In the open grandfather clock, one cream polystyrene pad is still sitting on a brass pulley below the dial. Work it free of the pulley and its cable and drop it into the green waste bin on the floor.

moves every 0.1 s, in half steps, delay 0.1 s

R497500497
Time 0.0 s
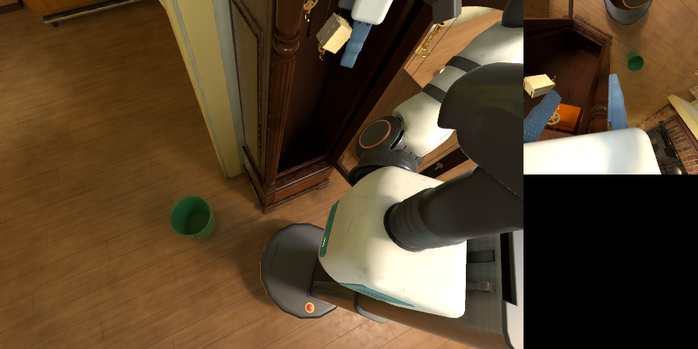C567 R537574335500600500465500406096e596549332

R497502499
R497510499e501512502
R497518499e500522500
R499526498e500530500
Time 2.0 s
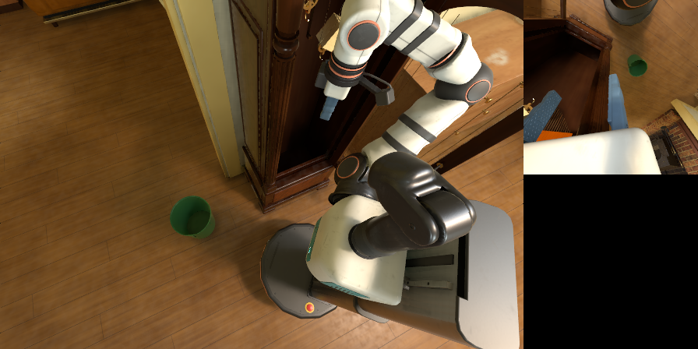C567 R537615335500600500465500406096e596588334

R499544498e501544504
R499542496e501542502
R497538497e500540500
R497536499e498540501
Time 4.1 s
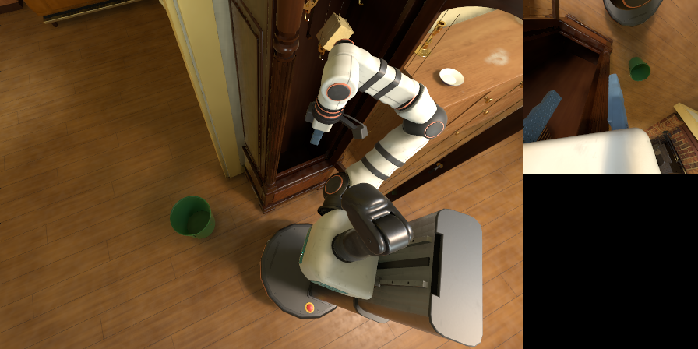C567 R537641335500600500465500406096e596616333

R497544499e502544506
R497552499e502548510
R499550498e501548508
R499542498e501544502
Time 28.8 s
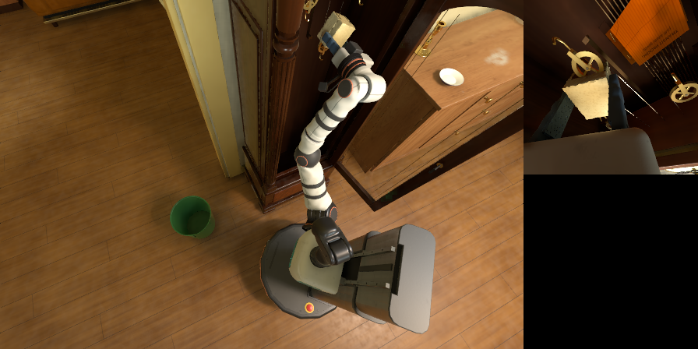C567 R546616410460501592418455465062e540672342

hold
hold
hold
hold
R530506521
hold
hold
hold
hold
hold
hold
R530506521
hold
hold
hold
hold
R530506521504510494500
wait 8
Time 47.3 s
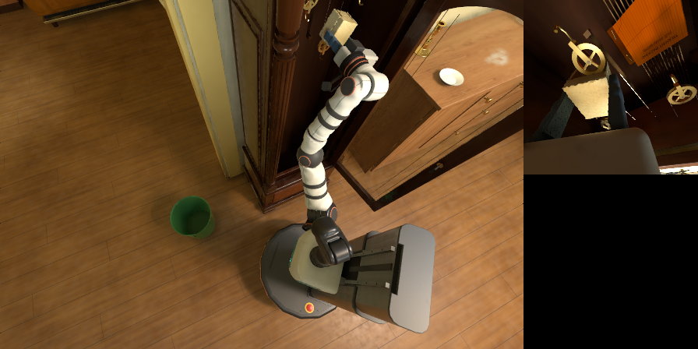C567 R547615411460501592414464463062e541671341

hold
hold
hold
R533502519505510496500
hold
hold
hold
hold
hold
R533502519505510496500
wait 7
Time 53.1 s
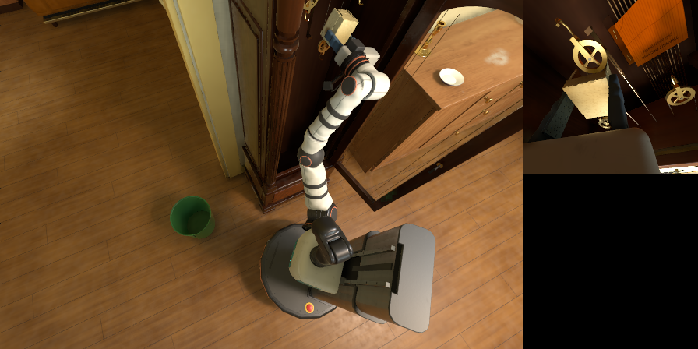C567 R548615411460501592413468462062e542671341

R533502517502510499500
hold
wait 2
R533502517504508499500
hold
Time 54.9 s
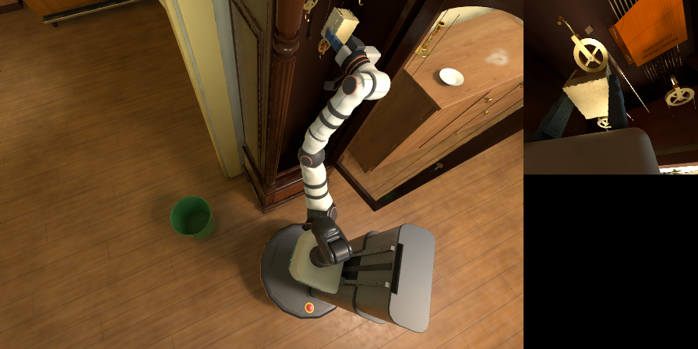C567 R548614411460501592413470462062e542670341

R533502517
hold
R533500517504510499500
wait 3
R534500517
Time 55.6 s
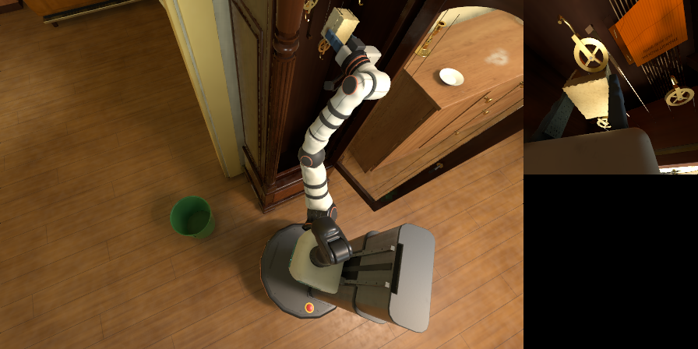C567 R548614411460501592412470462062e543670341

R534500517504510499500
hold
hold
R534500517504510499500
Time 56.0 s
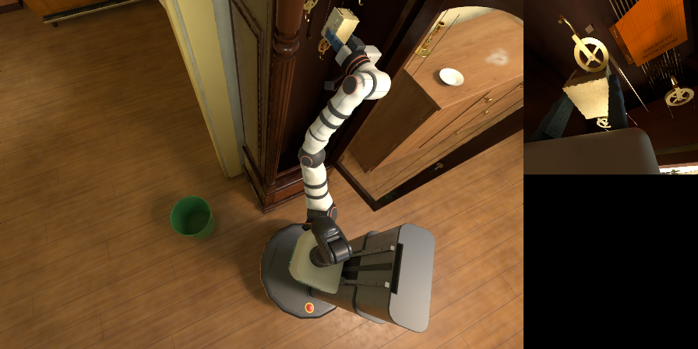C567 R548614411460501592412471462062e543670341

hold
R534500517504510499500
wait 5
R533500517504510499500
hold
hold
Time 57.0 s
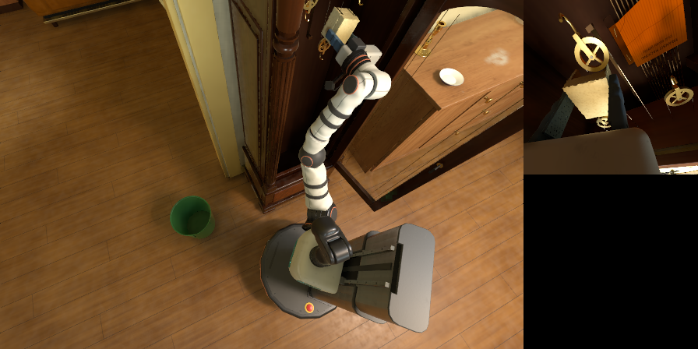C567 R548614411460501592412472462062e543670341

R534500517504510499500
hold
hold
R534498517504510499500
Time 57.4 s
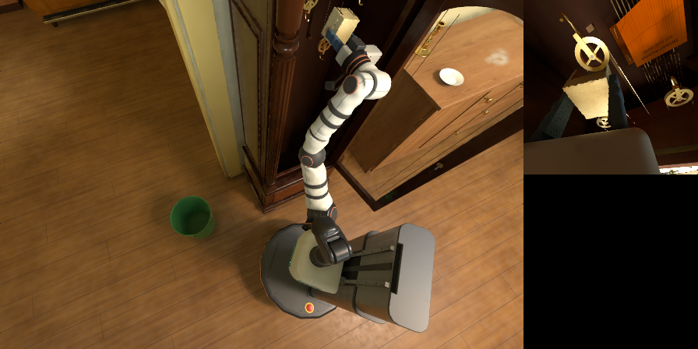C567 R548614411460501592412472462061e543670341

hold
hold
hold
hold
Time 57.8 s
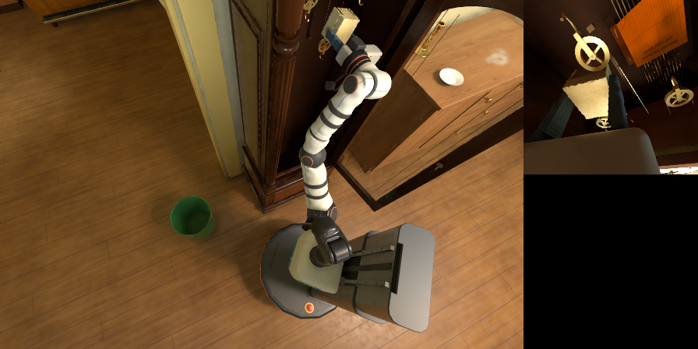C567 R548614411460501592412473462061e543670341

R534498517506510498500
hold
R534496517
hold
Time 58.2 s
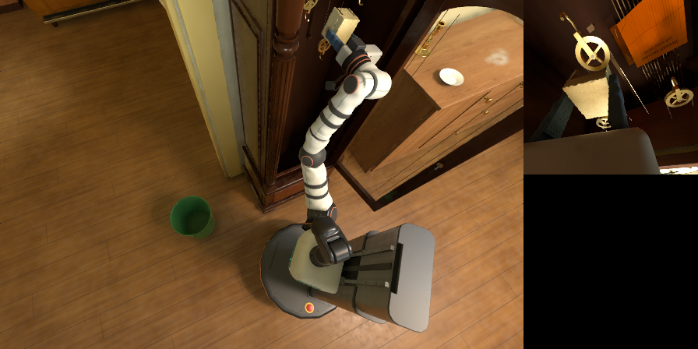C567 R548614411460501592412473462061e543670341

hold
hold
hold
hold
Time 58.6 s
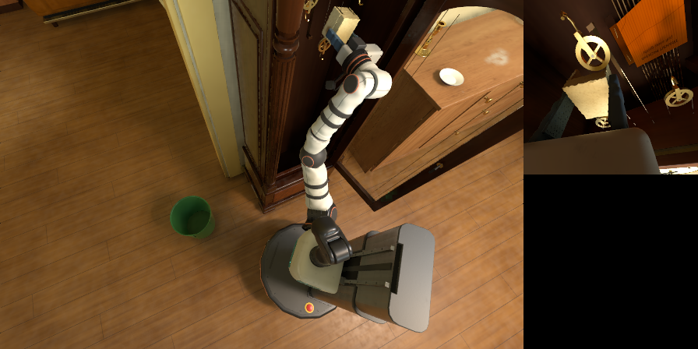C567 R548614411460501592411474462061e544670340

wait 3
R534500517504510500500
hold
R534500517504510500500
hold
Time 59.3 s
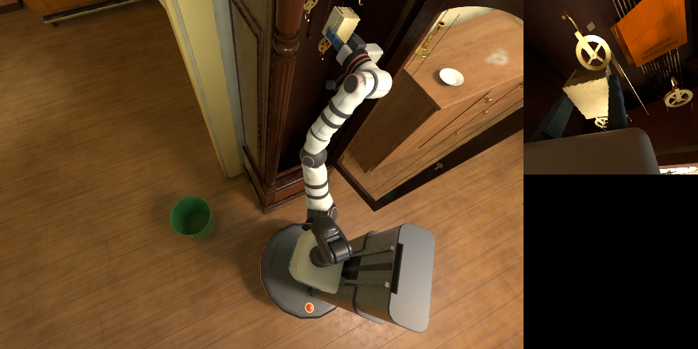C567 R548614411460501592411475461061e544669340

R533500519504510500500
hold
R533500519504510500500
hold
R535500518504510500500
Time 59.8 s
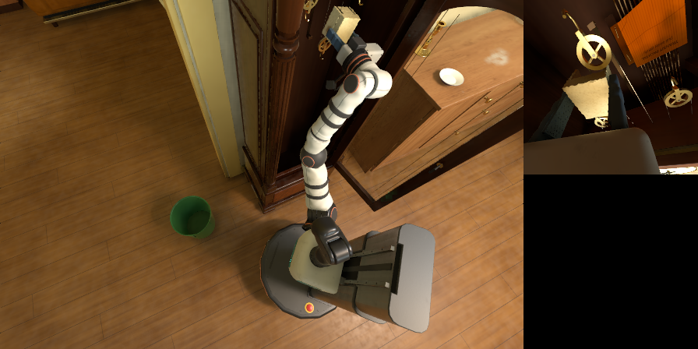C567 R549614411460501592411476461061e544669340

hold
R533500519504510500500
hold
hold
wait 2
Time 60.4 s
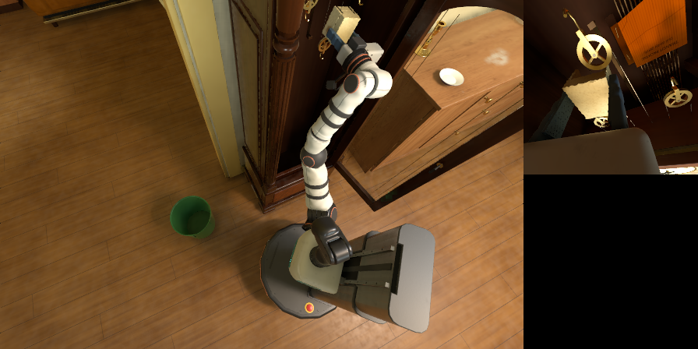C567 R549614411460501592411477461061e544669340

hold
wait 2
R533502519504510500500
hold
hold
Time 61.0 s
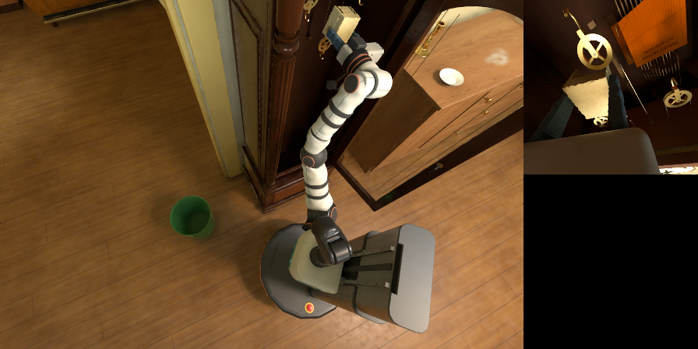C567 R549614411460501592411477461061e544669340

hold
R533500519
R535500518504510500500
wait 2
R533500519504510500500
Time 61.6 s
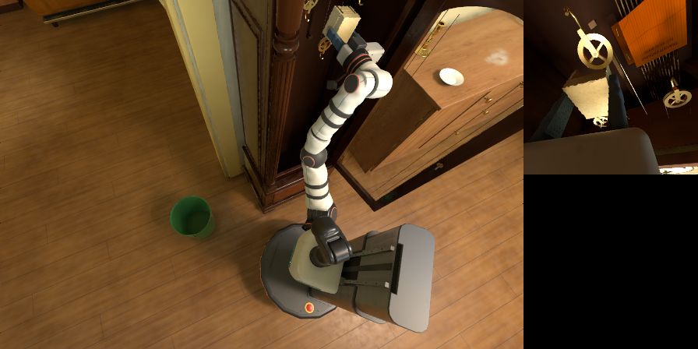C567 R549614411460501592410478461061e544669340

hold
hold
R535504518503510501500
R533504519503510501500
hold
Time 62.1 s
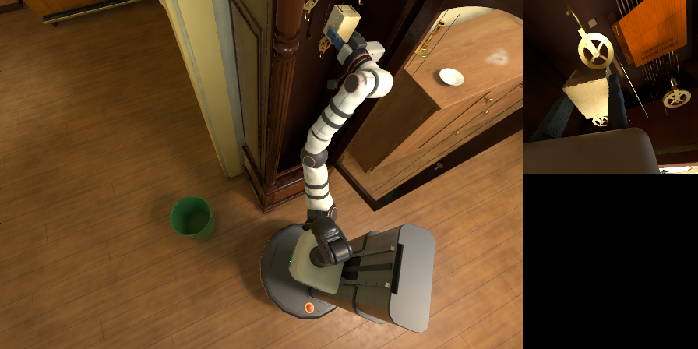C567 R549613412460501592410480461061e544669340

hold
hold
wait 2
R533502519
R533502519501510502500
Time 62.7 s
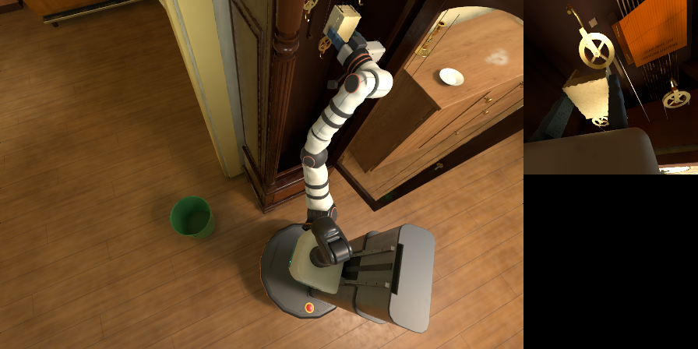C567 R549613412460500592410481461061e544669340

hold
R533504519503510501500
hold
hold
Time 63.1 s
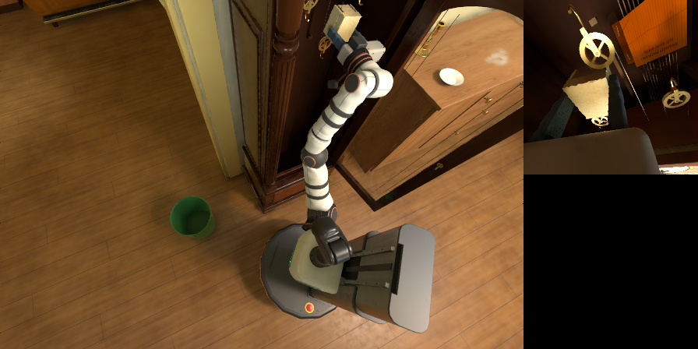C567 R549613412460500592410481461061e545669340

R533502519503510501500
hold
hold
R533502519503510501500
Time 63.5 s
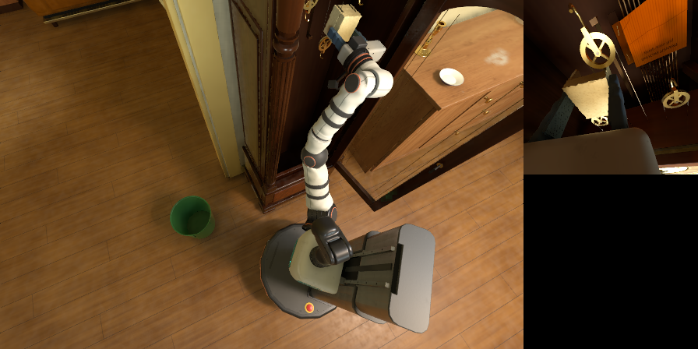C567 R549613412460500592410482461061e545669340

hold
R533502519503510501500
hold
hold
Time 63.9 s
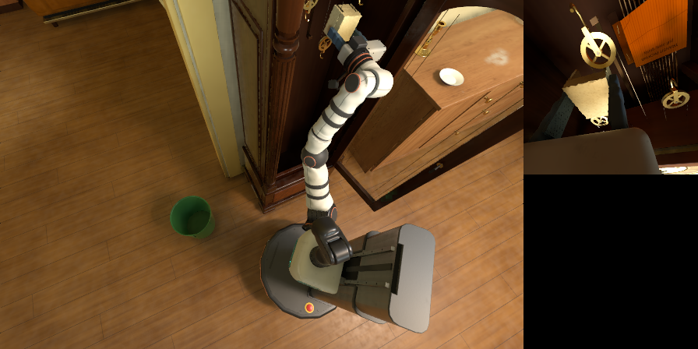C567 R549613412460500592410483461061e545669340

R533502519
hold
hold
hold
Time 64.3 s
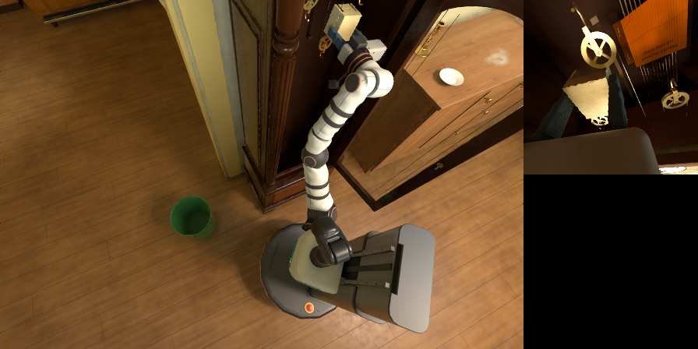C567 R549613412460500592409484461061e545669340

hold
R533504519
R533504519503508501500
hold
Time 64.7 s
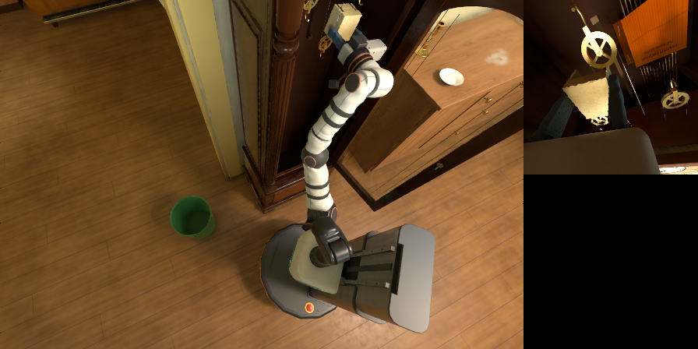C567 R549613412460500592410484460061e545669340

hold
R534502521
hold
R534504521
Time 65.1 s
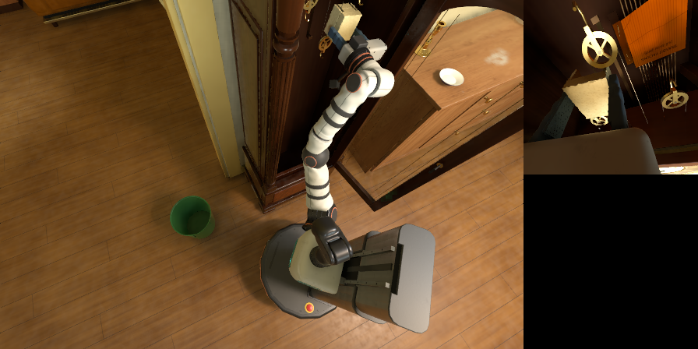C567 R550613412459500591410485460061e546669340

R534504521503512501500
hold
hold
R534504521
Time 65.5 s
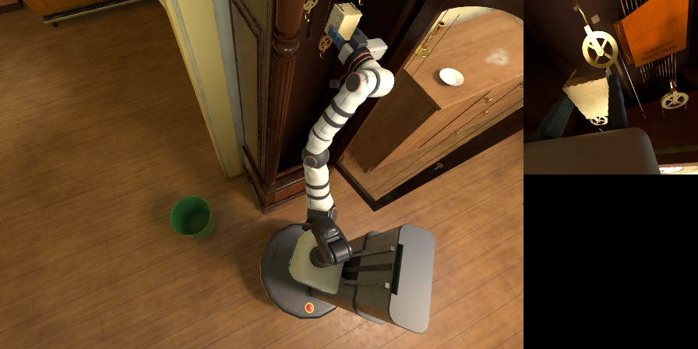C567 R550613412460500592409486460061e545669340

R534504521503510501500
hold
hold
hold
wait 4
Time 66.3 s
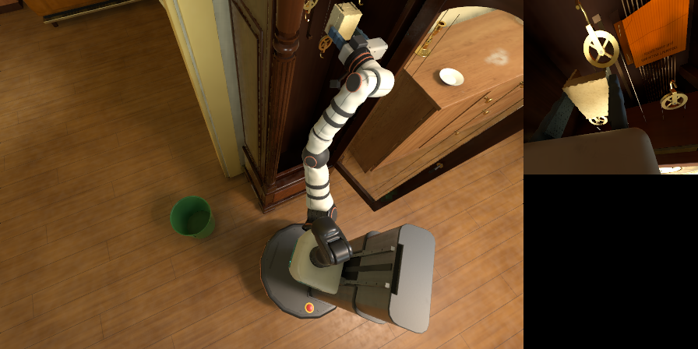C567 R550613412460500592409488460061e545669340

R530504521
R528504521
R525504520
hold
R523504519
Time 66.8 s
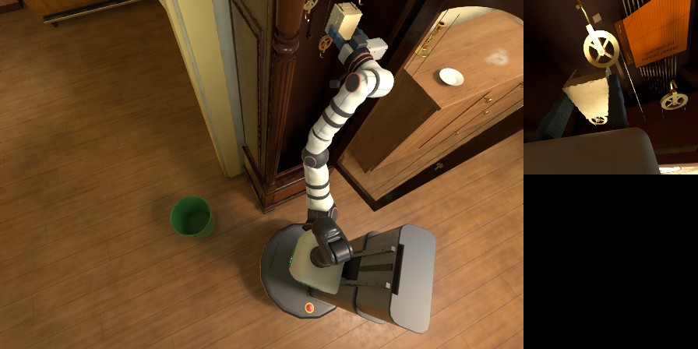C567 R550613412461500592409488461061e545669340

hold
hold
hold
hold
hold
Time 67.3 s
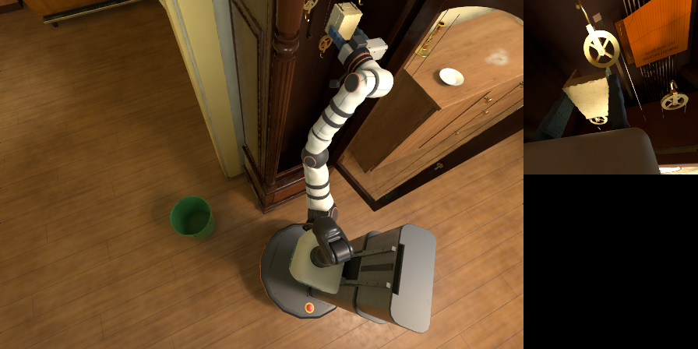C567 R550613412461500592408488462061e544669340

hold
R521506520501506502500
hold
hold
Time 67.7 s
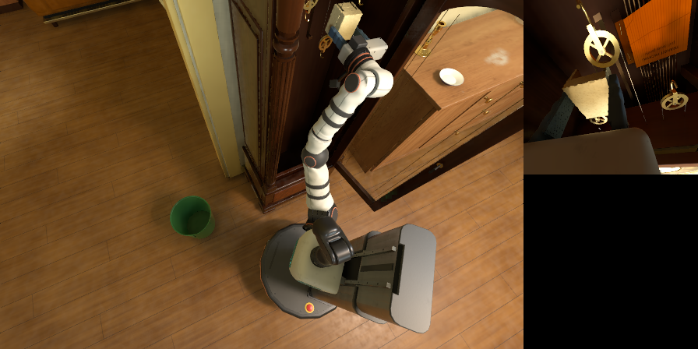C567 R550613412461500592408489462061e544669340

R519506521501506502500
hold
R519506521501506502500
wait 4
R519504521501506502500
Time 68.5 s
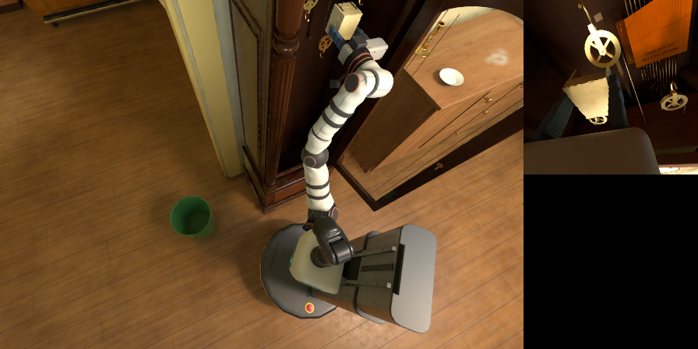C567 R550613412461500592408489462061e544669340

hold
R519506521
R519506521501506502500
hold
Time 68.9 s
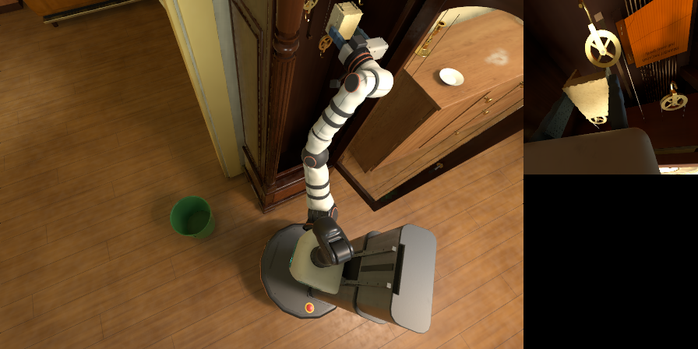C567 R550612412462500592408490462061e544669340

R517506521501506502500
hold
R517506521501504502500
hold
R517506521501506502500
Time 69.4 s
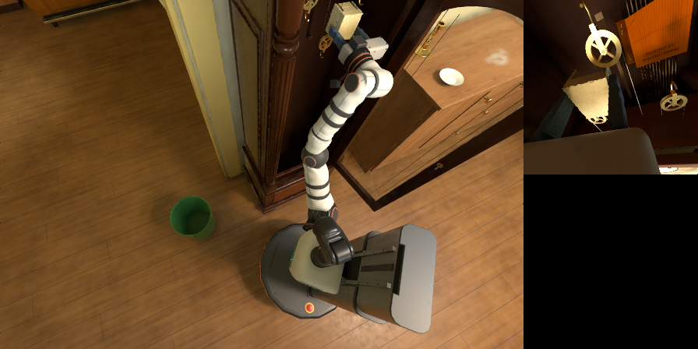C567 R550612412461500592408491461061e544669340

hold
hold
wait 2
R517506521501506502500
hold
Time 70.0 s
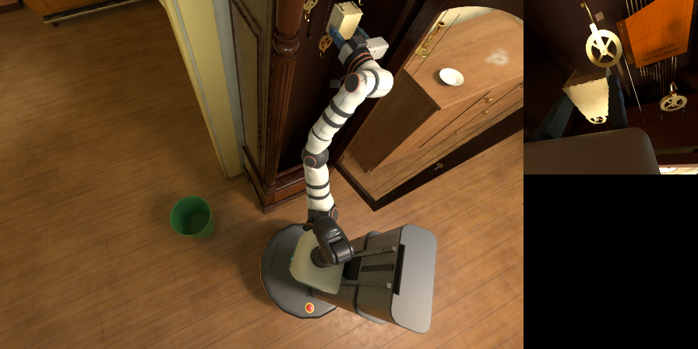C567 R550613412462500592408492462061e544669340

R517506521501504502500
hold
R517506521501506502500
hold
hold
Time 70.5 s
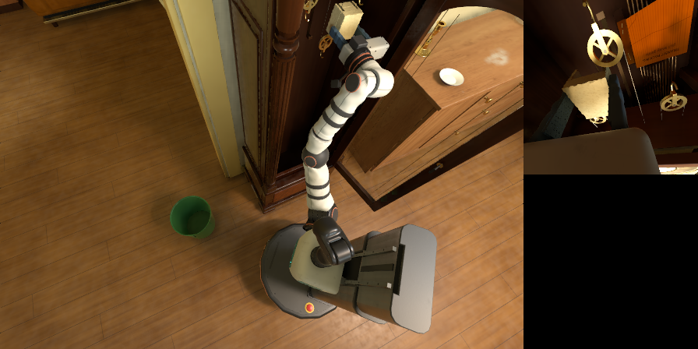C567 R551613413462499593408494462062e544670341

hold
hold
R509502505499502498500
R504498500502500493500
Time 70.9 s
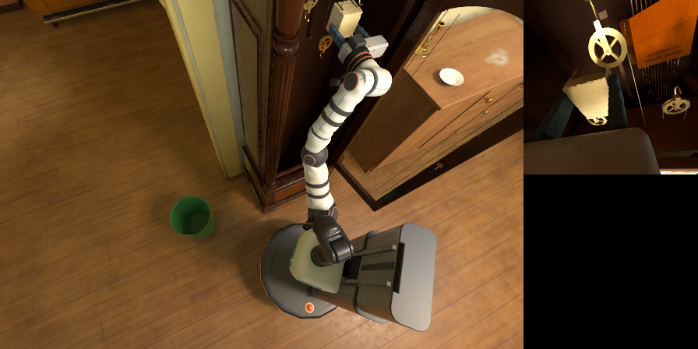C567 R551613414462498593408495462061e544670341

R502496495500500496500
R501496487
R503496481
R503496481
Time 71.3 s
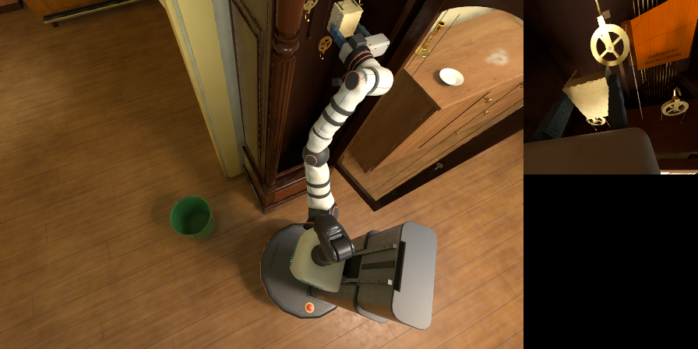C567 R551613413462499593407497462062e544669340

hold
hold
R499500498
hold
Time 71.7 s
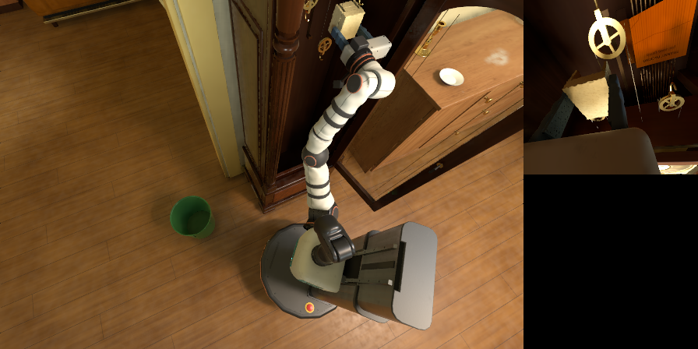C567 R552612412462499593407497462062e544669340

hold
R506498478
R517496455
R524494435
R526494423502498499500
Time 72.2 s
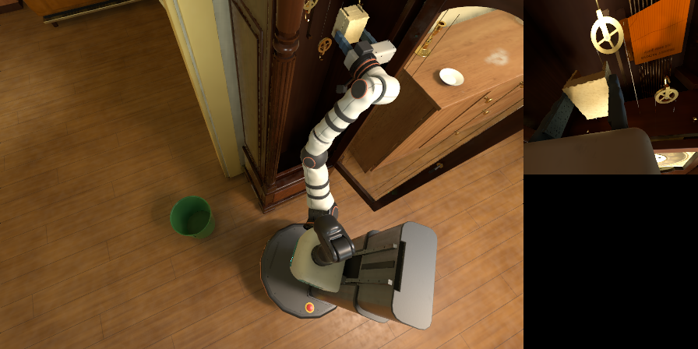C567 R556612401462498593407497462062e542668337

R513488418510488503500
R496480418519478505500
R486478420525474503500
R481478417527474504500
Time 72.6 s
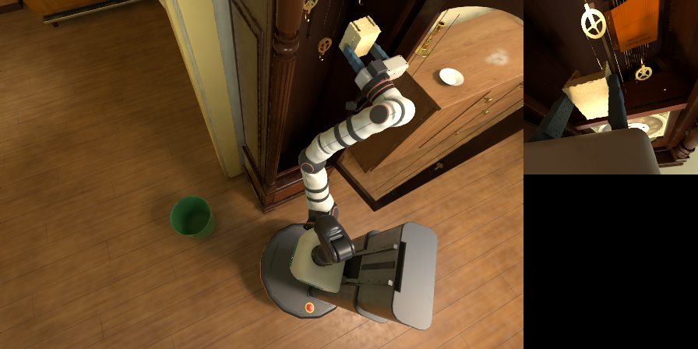C567 R556608385451486586413501451062e539667333

R477480414527476504500
R473482414529476502500
R466482414530476501500
R458482415531478503500
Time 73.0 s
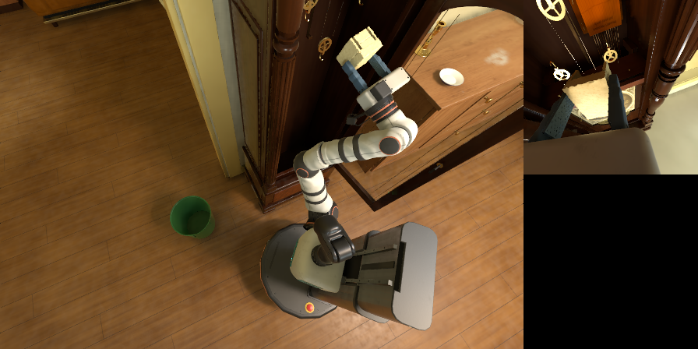C567 R549604364437465569424512437062e534667329

R449482415531478503500
R443484415531476503500
R437488415529474502500
R429492418528472500500
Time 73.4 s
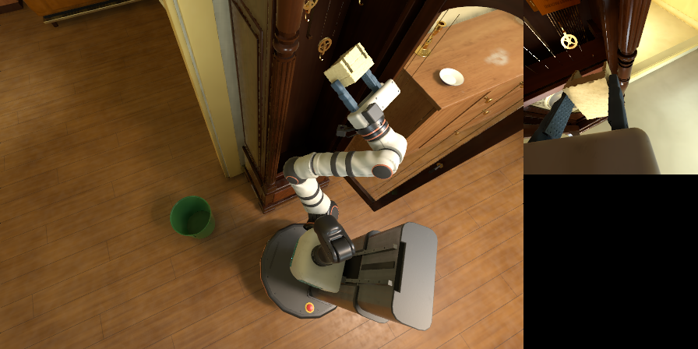C567 R538602348429451551433524429062e526670324

R424496420526470496500
R421502426523470493500
R419510431523472489500
R417516436522472485500
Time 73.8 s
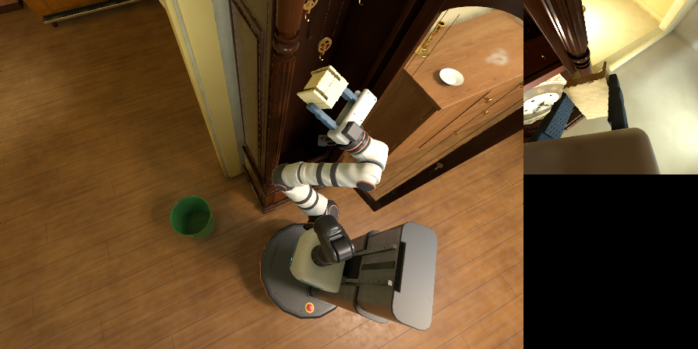C567 R519603331417449522453543423062e517676321

R415522443519472482500
R416528449518472480500
R413534454517474476500
R412540457516474474500
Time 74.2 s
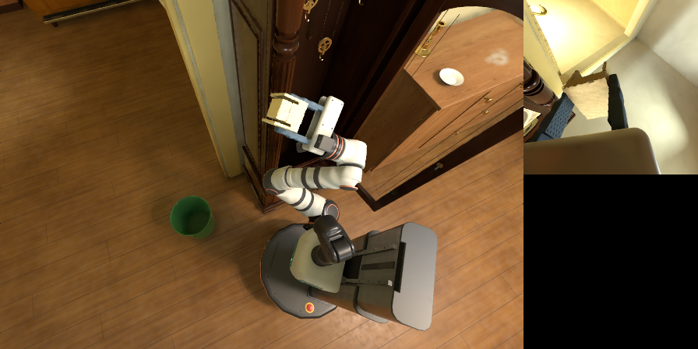C567 R501610320407462499477558422062e510683321

R409548460514474475500
R408556467509476475500
R409560476503480475500
R409562482501482476500
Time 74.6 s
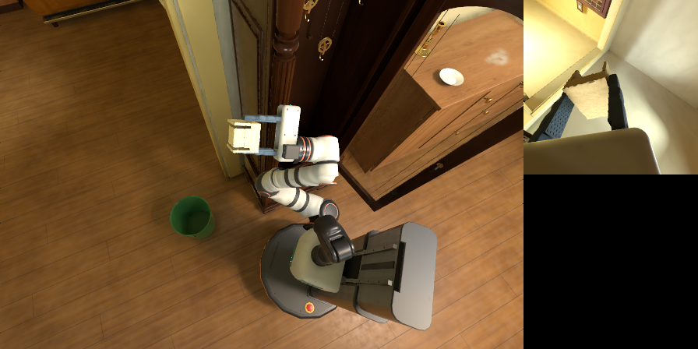C567 R483620315404478483499564423062e504692321

R411566486498486479500
R413566491495488481500
R415568497493490481500
R419570502491494482500
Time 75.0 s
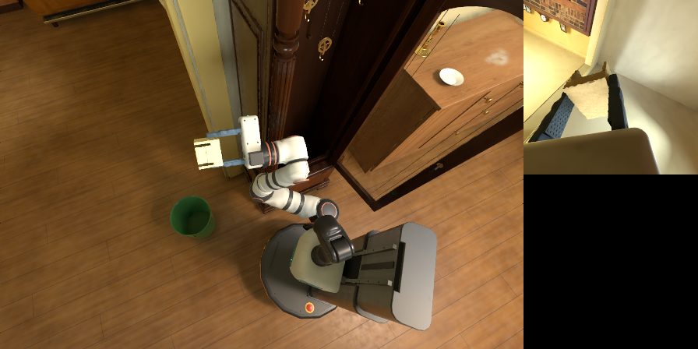C567 R463635313404492474516560422062e499705320

R422574505491496482500
R425576506491496482500
R428578509491496482500
R432580512491498482500
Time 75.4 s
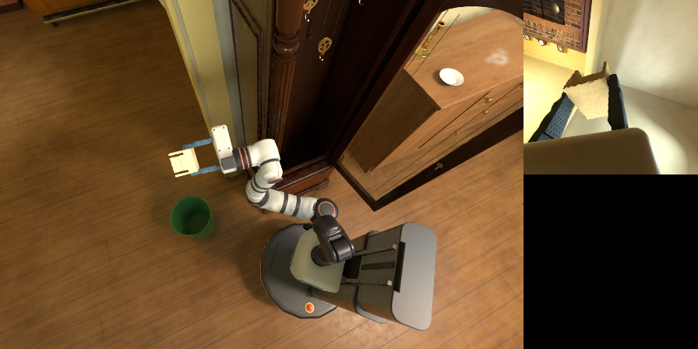C567 R444655315405504470528550418062e496717319

R437582514491498482500
R439586515492498484500
R442588516492500484500
R446588515492500484500
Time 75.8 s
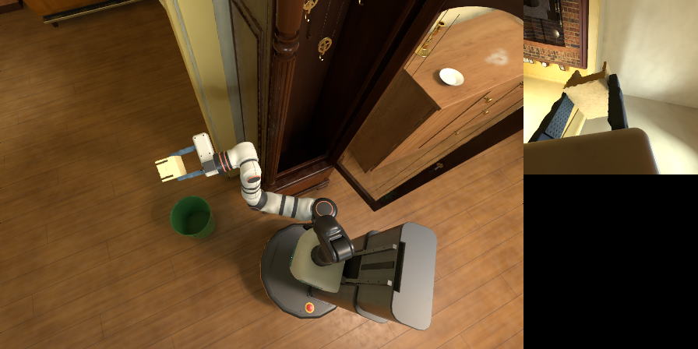C567 R432672319406513469534541415062e496729319

R448590514492500484500
R450592515490502485500
R454592514490502487500
R458594512492502486500
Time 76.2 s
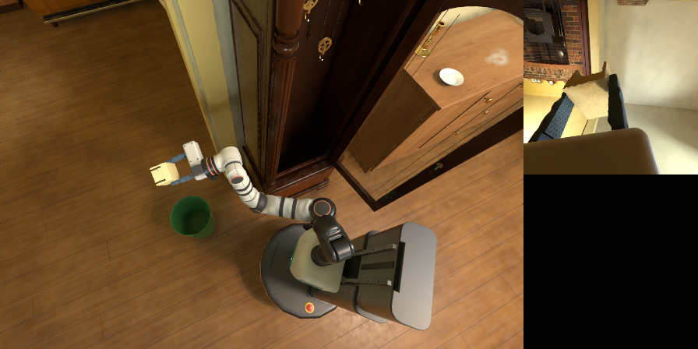C567 R420693323408522468538531413062e498739318

R459596512492504486500
R461598511490504487500
R465598509490504487500
R468600511492504486500
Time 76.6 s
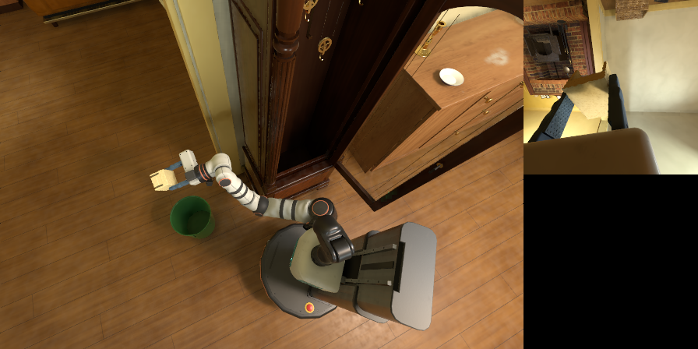C567 R411715325410529468539520410062e501748318

R471600507492504486500
R472602506493506488500
R477602507493506488500
R481604505492506486500
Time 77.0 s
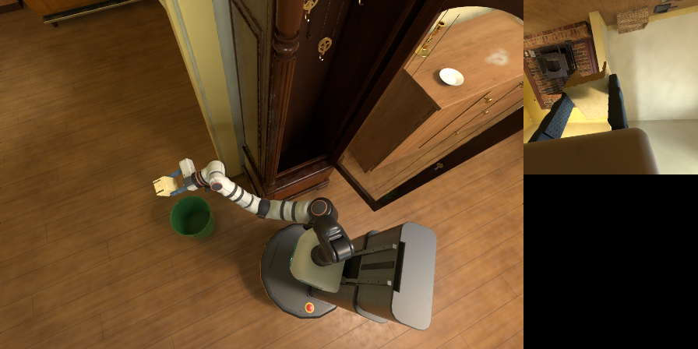C567 R404741328413538469537509408062e504754316

R483604505492506486500
R484604504493506488500
R488604503493508488500
R492606501493508488500
